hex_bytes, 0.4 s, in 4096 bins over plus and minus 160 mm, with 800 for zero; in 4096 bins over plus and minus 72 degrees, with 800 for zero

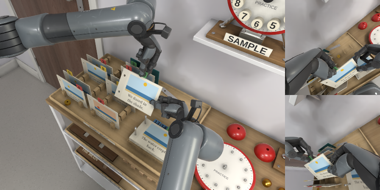R 56 535 439, -83 18 53, 55 48 69, 8, tips 17 34 124, 24 58 125, 6 60 124, -13 40 66. L 14 479 514, -29 88 -39, -51 -48 -71, 0, tips 16 -41 123, 24 -54 124, 6 -54 124, -13 -42 57. Base. Camera 727, 2 75 66, 100 -2 0

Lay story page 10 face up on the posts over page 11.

80780383E800800800FFF80080D8018058068088007C1801800800800800800800800800800FF4800800800800800800800800800800800800800800800
